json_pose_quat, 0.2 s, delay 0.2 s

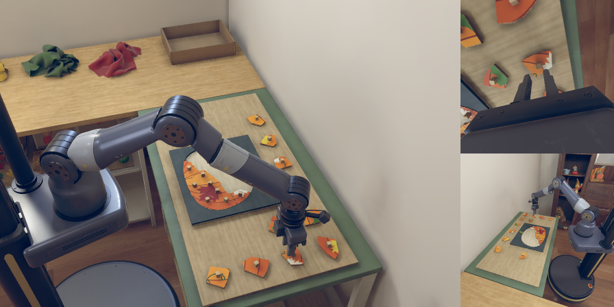R 506 -414 859, 1 1 -100, -31 -95 -1, 27. Base. Camera -31 -985 1915, 38 63 -67, 85 -52 0
{"arm": {"position": [0.506, -0.414, 0.859], "rotation": [0.003, -0.988, 0.155, -0.004], "gripper": 0.027}, "base": [0.000, 0.000, 0.000]}

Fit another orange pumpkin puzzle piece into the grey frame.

{"arm": {"position": [0.521, -0.428, 0.855], "rotation": [0.000, -0.988, 0.154, -0.001]}}
